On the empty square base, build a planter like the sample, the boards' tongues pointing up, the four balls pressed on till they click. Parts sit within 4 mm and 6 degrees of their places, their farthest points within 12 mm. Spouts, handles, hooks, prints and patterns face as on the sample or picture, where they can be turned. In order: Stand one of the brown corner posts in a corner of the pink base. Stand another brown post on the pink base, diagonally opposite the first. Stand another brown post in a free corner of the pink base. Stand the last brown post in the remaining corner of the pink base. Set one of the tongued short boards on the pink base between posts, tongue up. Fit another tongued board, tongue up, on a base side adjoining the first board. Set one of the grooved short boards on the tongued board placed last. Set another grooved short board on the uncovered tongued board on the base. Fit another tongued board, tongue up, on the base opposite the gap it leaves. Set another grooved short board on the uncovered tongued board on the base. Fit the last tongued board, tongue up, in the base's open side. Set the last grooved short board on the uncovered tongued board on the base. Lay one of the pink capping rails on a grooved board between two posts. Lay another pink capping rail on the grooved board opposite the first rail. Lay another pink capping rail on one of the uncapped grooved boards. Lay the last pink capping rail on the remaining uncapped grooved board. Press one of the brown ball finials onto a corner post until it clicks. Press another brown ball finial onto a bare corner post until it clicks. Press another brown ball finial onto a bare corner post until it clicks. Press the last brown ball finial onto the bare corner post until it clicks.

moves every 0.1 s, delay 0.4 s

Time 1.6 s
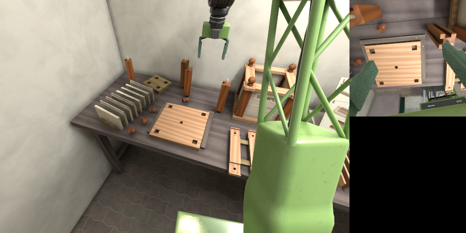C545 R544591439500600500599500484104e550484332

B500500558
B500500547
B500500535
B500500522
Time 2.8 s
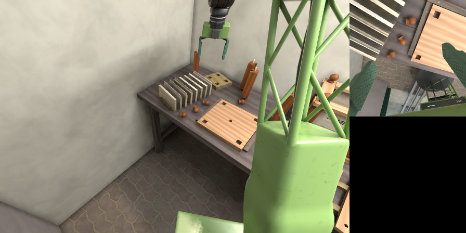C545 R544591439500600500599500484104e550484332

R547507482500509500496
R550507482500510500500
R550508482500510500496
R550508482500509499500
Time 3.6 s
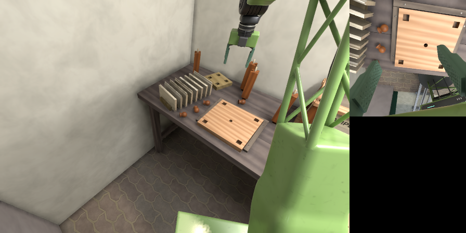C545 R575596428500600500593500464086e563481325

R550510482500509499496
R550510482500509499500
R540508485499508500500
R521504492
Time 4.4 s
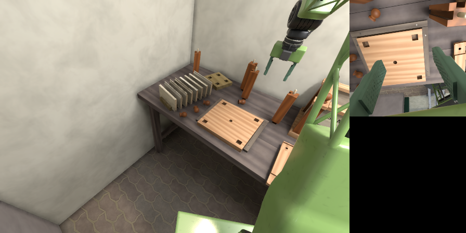C545 R617603413499600500580501440073e581481320

R500495500e500495500
R500487500e500487500
R500479500e500480499
R500477500e500478499
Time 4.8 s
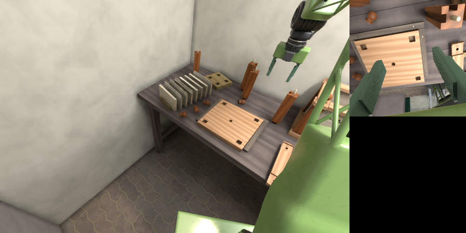C545 R618603412500600500579500439073e582481320

R500478500e500479500
R500483500e501480502
R500492500
hold
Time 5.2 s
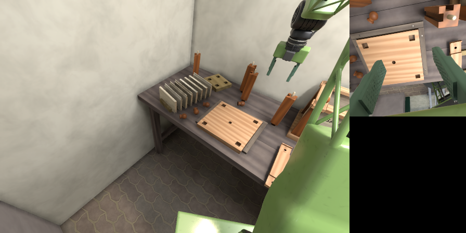C545 R618603412500600500579500439073e581481320

hold
hold
hold
R504502499500501500491
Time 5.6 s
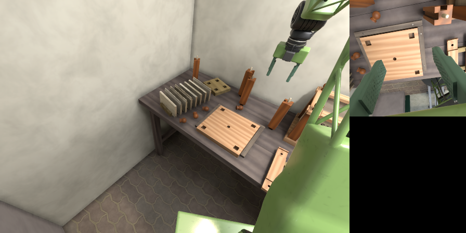C545 R618604412500600500579500439073e582481320

R510506497500502500500
R519512493500503500500
R526518490500505500500
R533523488500506500500
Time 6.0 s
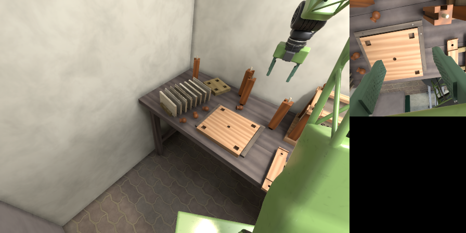C545 R618603412500600500579500439073e582481320

R536527488500507500500
R532528488500506500500
R526526490500505500500
R516521495500503499500
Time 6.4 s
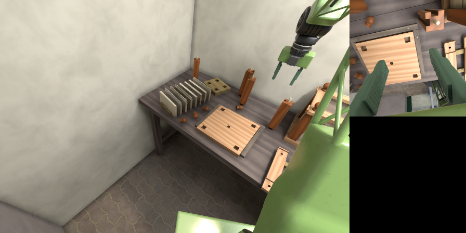C545 R626608409500600500576500435064e586482321

R508514498
R501506499
hold
hold
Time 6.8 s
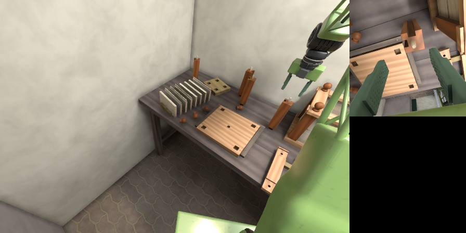C545 R639620405499600500570500429064e595486325

hold
R500506500
R500513500
R500523500
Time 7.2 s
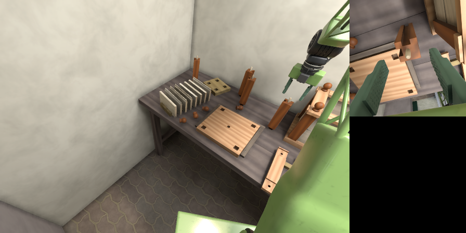C545 R641624404500600500570500428064e597487326

R500529500
R500533500
R500532500
R500525500
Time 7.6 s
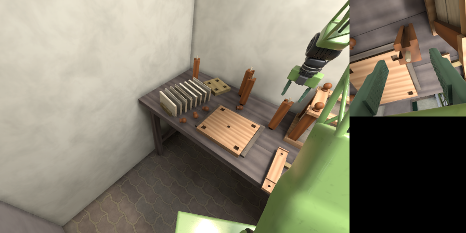C545 R641628404500600500570500428064e598488328

R500517499
R500508500
hold
R500499500
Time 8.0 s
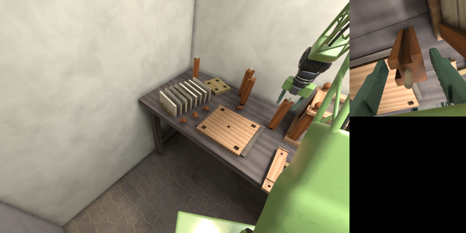C545 R641641404500600500570500428064e601493334

R500499500500500500462
R500500500
hold
hold
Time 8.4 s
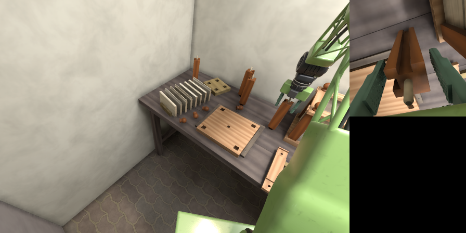C545 R641644404500600500570500428064e603495337

hold
hold
hold
hold
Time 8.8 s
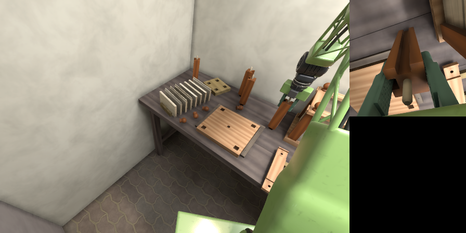C545 R641644404500600500570500428041e603495337

R500494500
R500487500
R500479499
R497476498
R486478492500499500500
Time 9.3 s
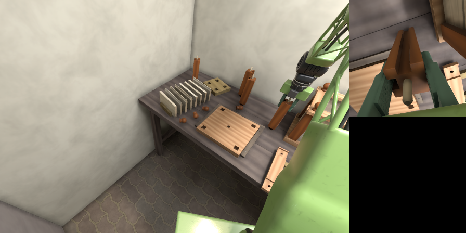C545 R641644404500600500570500428040e603495337

R475482485
R465487478500499500500
R459491474
R456494473500499500500
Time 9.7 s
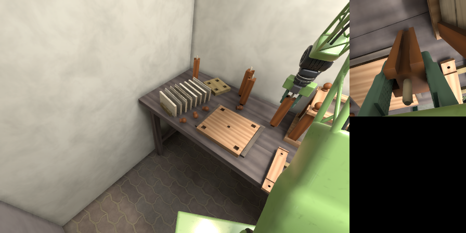C545 R641637404500600500570500428040e600492332

R455495473
R456496473500498501500
R456497473
R456498473
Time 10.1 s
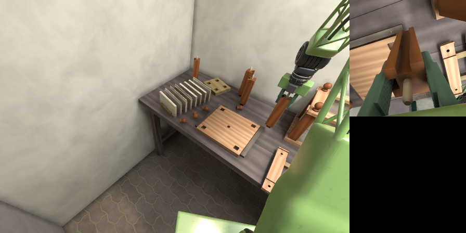C545 R627631395501600500571500429040e590484323

R455499473499499500500
R456501473
R457503473500499501500
R461506476500498501500
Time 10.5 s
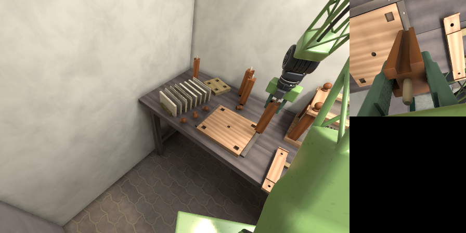C545 R608629383501600501572500431040e579478313

R466508479
R478510487
R489509493
R496506498
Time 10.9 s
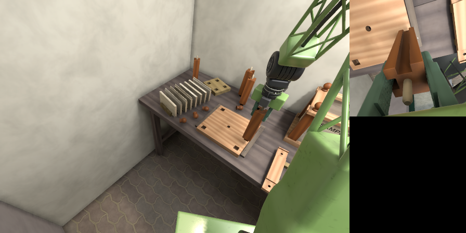C545 R589630371501600501573500432040e570473305

hold
hold
hold
R500504501
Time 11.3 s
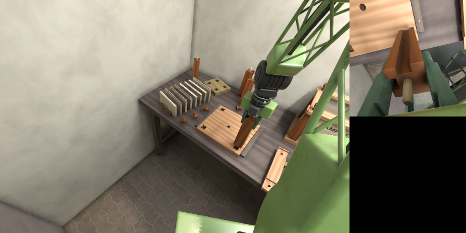C545 R579634365500600500574500433040e565473304

R500508501
R500509501
R500509500
R500510500
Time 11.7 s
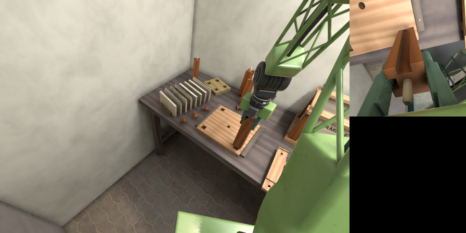C545 R578635365500600500574500433040e566473305

R500511500
R500515500
R500519501
R500521500
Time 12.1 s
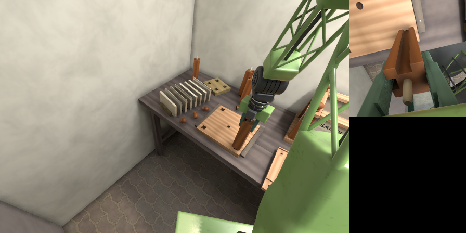C545 R578638365500600500574500433040e566474309

R500521500
R500517500
hold
hold
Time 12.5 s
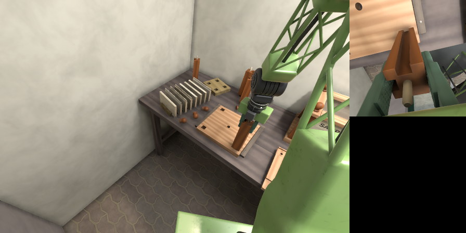C545 R579641365501600501574500433041e567475311

R500515499
R500518500
R500519500
R500519500
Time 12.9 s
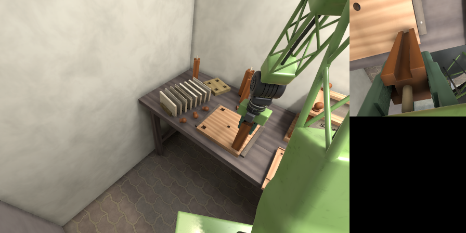C545 R579643365501600501574500433041e567476314

R500517500
hold
hold
hold
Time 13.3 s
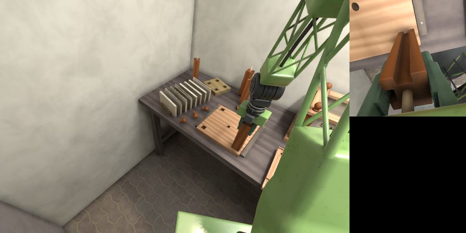C545 R579645365500600501574500433041e568477316

R500514500
R500516500
R500518500
R500519500
hold
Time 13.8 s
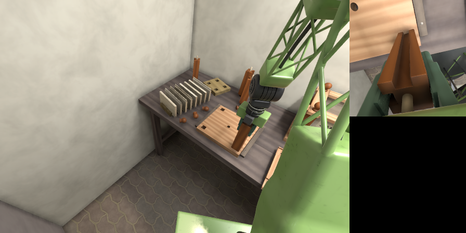C545 R579646365500600501574500433041e568478317

R500500501
R500500501
hold
hold
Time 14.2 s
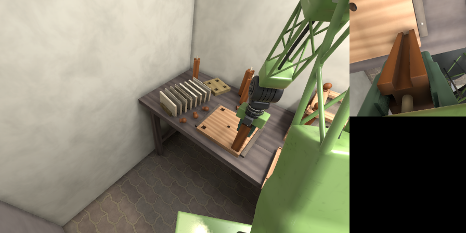C545 R579647365501600501574500432040e569479319

hold
hold
R499501499
R499501498500500500518
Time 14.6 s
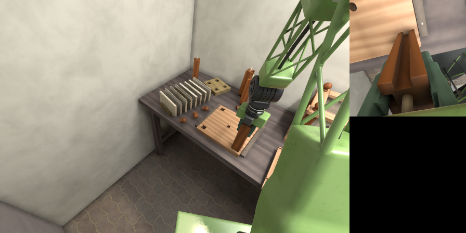C545 R579647365500600500574500433040e569479319

hold
hold
hold
hold
hold
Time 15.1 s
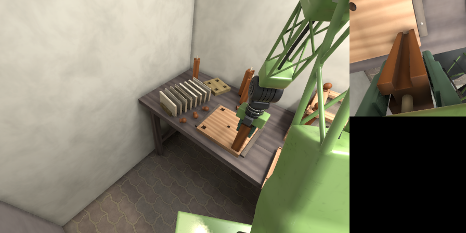C545 R579647365501600500574500433050e569478319

R500495500
R500487500
R500472500
R500460500
R500451501
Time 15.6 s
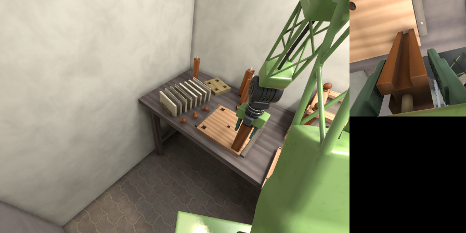C545 R579647365500600500574500433059e568478319

R501449505
R504453510
R507461517
R510478527
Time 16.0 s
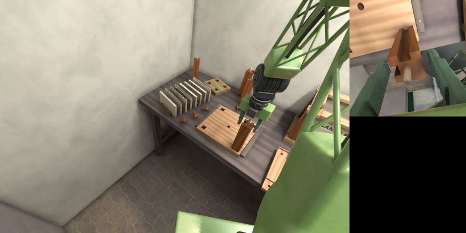C545 R579633365500600500574500433059e566474307

R512494535
R515504544
R517505550501500500503
R519506553
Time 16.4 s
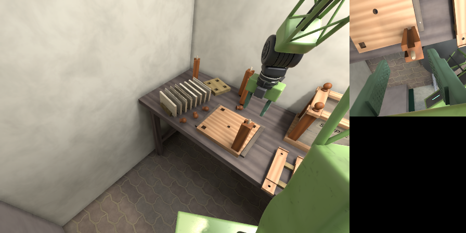C545 R581615371500600501574500433059e563469291

R519506552500500500500
R519506552
R518505552
R518505551
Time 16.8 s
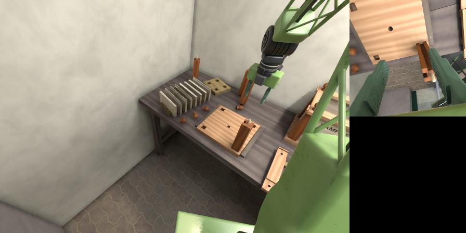C545 R587615390500600501574500433062e567473304

R518506551
R519506552
R519505552
R518505551
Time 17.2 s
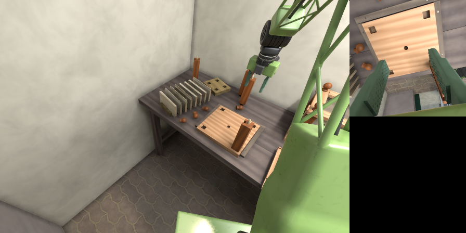C545 R595617412500600500574500433062e572481323

R518506551501500500503
R518506552501500500503
R518505552
R518505552
